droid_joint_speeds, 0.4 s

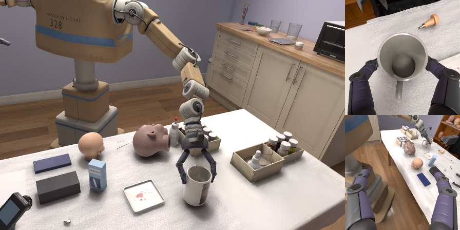R joints 79 43 -63 88 -69 47 129, 381 -110 350, -26 87 -41, 95 31 6, 126, tips 0 -74 146, 0 74 147. L joints 11 60 -9 65 -27 -22 161, 472 691 88, 65 33 -68, 45 -89 0, 73, tips 0 46 146, 0 -44 147. Torso joints 516. Camera 1093 708 676, -84 -17 -51, -26 96 11

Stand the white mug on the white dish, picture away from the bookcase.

[-0.01, 0.00, 0.00, 0.00, 0.00, 0.00, 0.00, 0.00, 0.000, 0.000, 0.000, 0.000, 0.000, 0.000, 0.08, -0.49, 0.37, 0.19, 0.34, -0.98, -0.20, 0.53, 0.000, 0.000, 0.000, 0.000, 0.000, 0.000, 0.003]
